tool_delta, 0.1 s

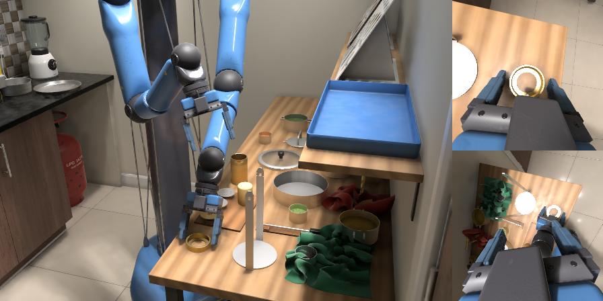R -45 434 1038, 28 91 -31, -96 24 -17, 94. L -94 716 1008, -18 82 -55, -95 0 31, 85. Base. Camera 740, -1 41 91, 100 2 0

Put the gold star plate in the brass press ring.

R500500500500500500500 L510500485 B500500500
